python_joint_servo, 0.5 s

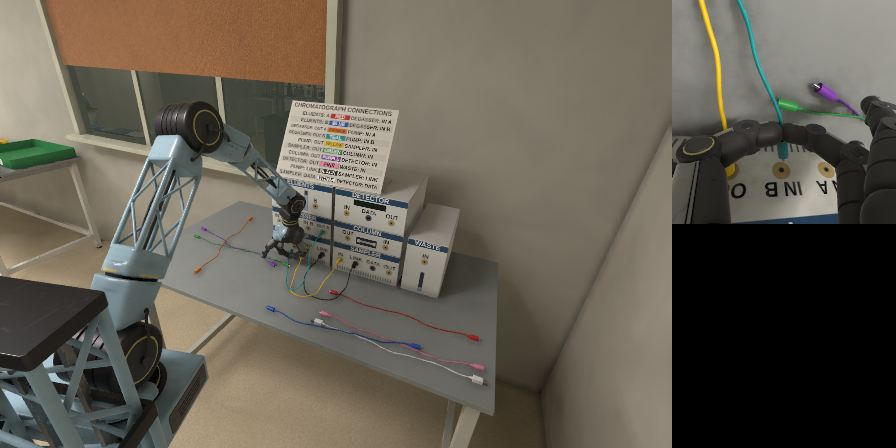R joints 4 37 -15 100 30 38 -121, 768 -146 43, 20 11 -97, 12 98 14, 0, tips 0 -13 158, 30 94 177, 0 6 161, -30 94 177. Torso joints 395. Base. Camera -340 -492 774, 88 13 -45, 16 -99 4
arm.servo_j([0.076, 0.638, -0.254, 1.753, 0.518, 0.667, -2.106])
arm.gripper.move(0.000)
arm.move_thumb(0.000, -0.013, 0.158)
arm.move_index(0.030, 0.094, 0.177)
arm.move_middle(0.000, 0.006, 0.161)
arm.move_ring(-0.030, 0.094, 0.177)
torso.move(0.395)
base.move(0.000, 0.000, 0.000)

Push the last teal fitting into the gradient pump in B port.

arm.servo_j([0.088, 0.669, -0.247, 1.694, 0.517, 0.692, -2.098])
arm.move_thumb(0.000, -0.001, 0.150)
arm.move_index(0.030, 0.094, 0.176)
arm.move_middle(0.000, -0.014, 0.147)
arm.move_ring(-0.030, 0.095, 0.177)
